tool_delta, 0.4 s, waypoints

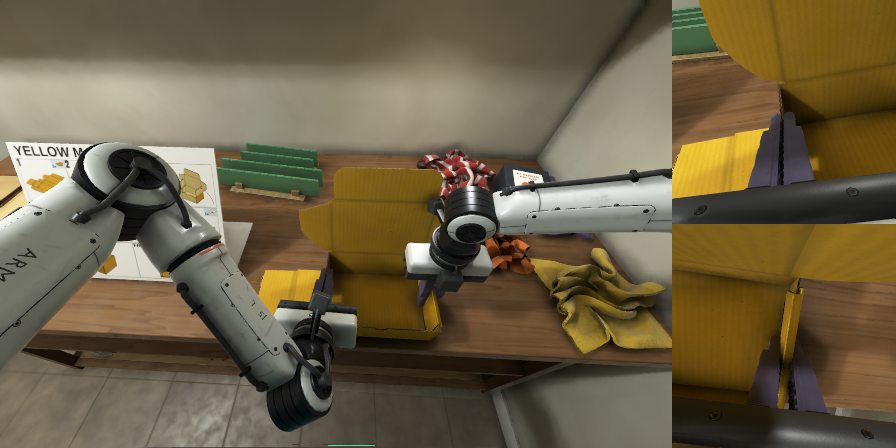R 190 509 237, 4 100 0, 100 -4 -7, 9. L -20 482 276, 9 47 88, 100 -1 -9, 2. Base. Head 0 49. Camera 537, 0 75 66, 100 0 0

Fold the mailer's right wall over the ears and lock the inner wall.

R497501500490500500496 L496500502501502500498 B500500500 E501500
